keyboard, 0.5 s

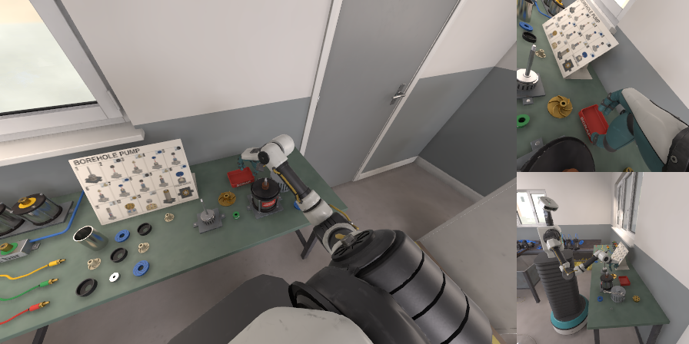R -42 534 536, -12 99 12, -85 -17 50, 44, tips 15 17 124, 24 76 125, 6 76 126, -10 41 66, -22 39 59. Base. Head -35 45. Camera 716, 0 71 70, 100 0 0

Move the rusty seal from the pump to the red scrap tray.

> d62 r18 s42 k5 q2 l6
